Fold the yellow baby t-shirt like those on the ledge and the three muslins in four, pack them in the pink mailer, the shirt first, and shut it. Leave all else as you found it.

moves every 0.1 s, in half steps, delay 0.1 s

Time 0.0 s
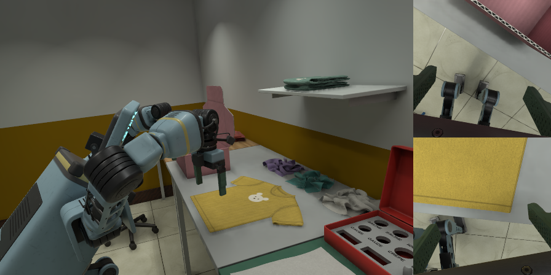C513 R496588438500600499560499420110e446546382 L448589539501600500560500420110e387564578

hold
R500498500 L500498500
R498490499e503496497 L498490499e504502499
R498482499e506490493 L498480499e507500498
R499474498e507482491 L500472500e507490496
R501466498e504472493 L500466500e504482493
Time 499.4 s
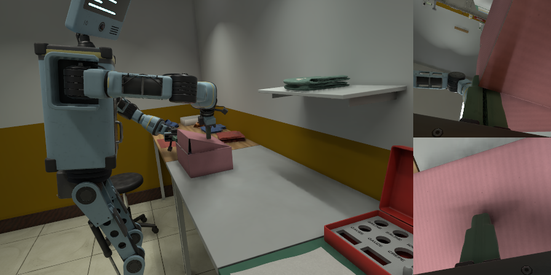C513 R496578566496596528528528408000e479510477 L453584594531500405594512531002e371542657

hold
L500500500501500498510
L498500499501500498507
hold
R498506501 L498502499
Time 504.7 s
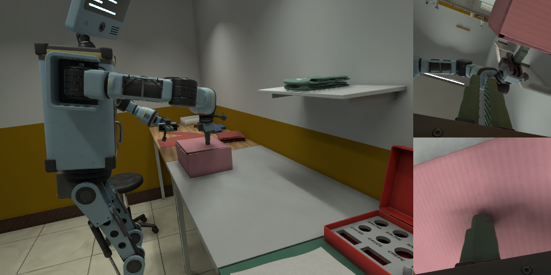C513 R494585566496596528528528408000e479513478 L442572613531499405594511531008e361529665

R500508500
R500510500
R500510500
R500508500
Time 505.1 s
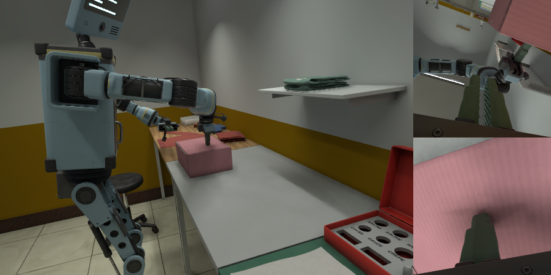C513 R494586566496596528528528408000e479514478 L442572613531500405594511531008e361529665

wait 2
R500502500
R500500500
R500496500
R500490500
R500484500
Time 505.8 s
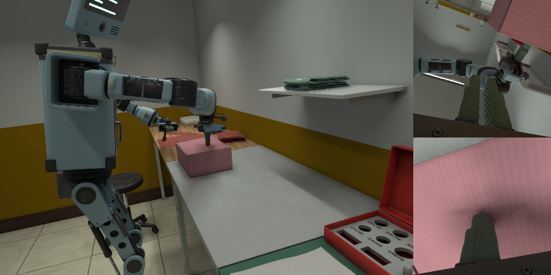C513 R494586566496596528528528408000e479514478 L442573613531499405594511531008e361529665

R500480500
R500478500
R500478500
R500482500
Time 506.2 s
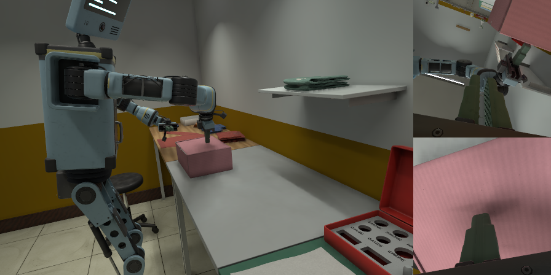C513 R494582566496596528528528408000e479512477 L442572613531499405594511531008e361529665

R500486500
hold
R500498500
hold
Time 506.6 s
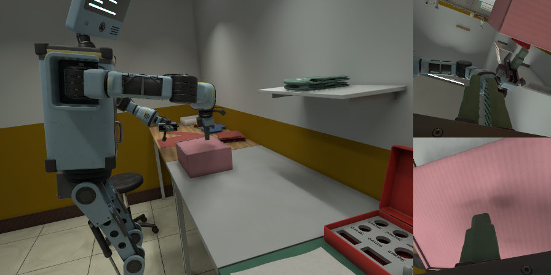C513 R494579566496596528528528408000e480510477 L442572614531499405594511531008e361529665

hold
R500488494500500500518 L499498502502500501517
R497478487500500500537e504480487 L497498503502500501534
R495470474 L495494505
R492468462500498500534 L492492506500500500530
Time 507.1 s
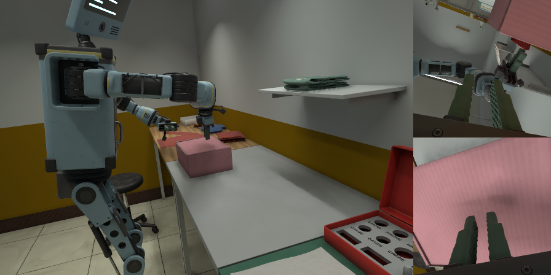C513 R494577564496596528527528408021e480508475 L442572614531500405594511531029e361528665

R490466447 L492488508
R488464439499500502524 L489484509500500500520
R486466430 L487482511
R484466423500500500523 L486482513498500499520
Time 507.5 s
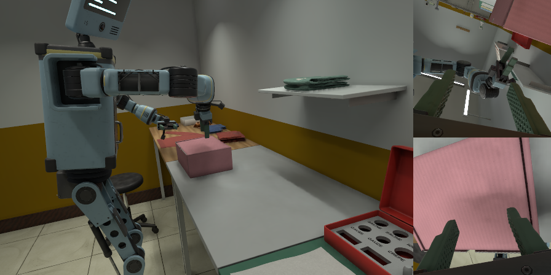C513 R492569554495596528528528408069e481504463 L440570616531500405594511531073e359526666

R483468419e488474418 L486480515
R484470417500500500523 L486480513500500500520
R483472419 L486480513
R483476420 L486482513
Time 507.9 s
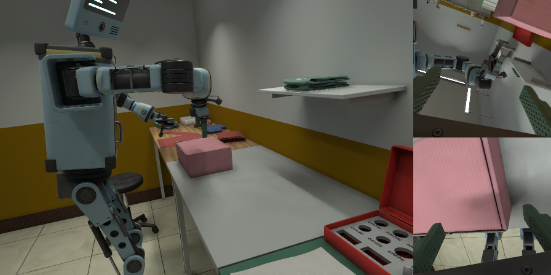C513 R488562537496596528528528408106e478499446 L437565618531500405594511531107e356522667

R487478428 L488484513
R489480435 L489484511
R488484445 L489488509
R490488456 L492490508
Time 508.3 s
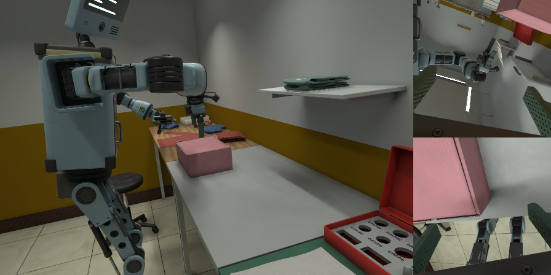C513 R485557521496596528528528408110e472497430 L434562621531500405594511531110e353518668

R494492469 L494494507
R497496482 L497496503
R498498491 L499498502
Re500492500
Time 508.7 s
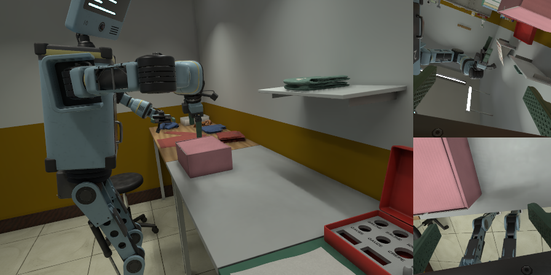C513 R484555514496596528528528408110e469496423 L433560622531500405594511531110e352516668

hold
hold
hold
hold
L501500498
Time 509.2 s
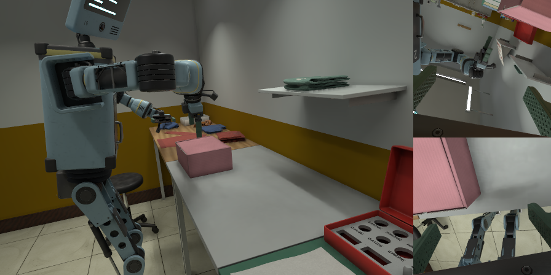C513 R484555513495596528528528408110e469495423 L433560623531500405594511531110e352516668

hold
hold
hold
hold
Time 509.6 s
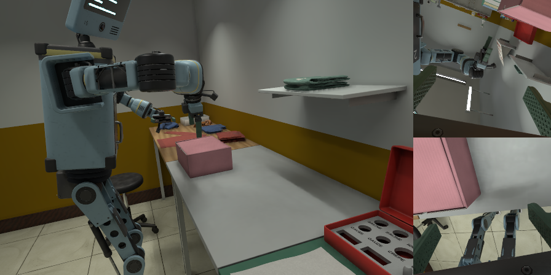C513 R484555513495596528528528408110e469495423 L433560622531500405594511531110e352516668

hold
hold
hold
hold
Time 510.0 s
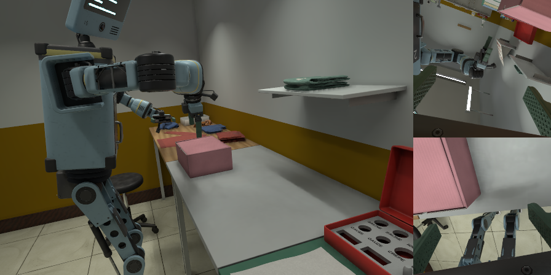C513 R484555513495596528528528408110e469495423 L433560622531500405594511531110e352516668

hold
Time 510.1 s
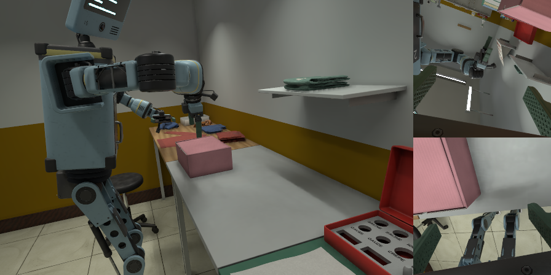C513 R484555513495596528528528408110e469495423 L433560622531500405594511531110e352516668

hold
hold
hold
hold
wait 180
done
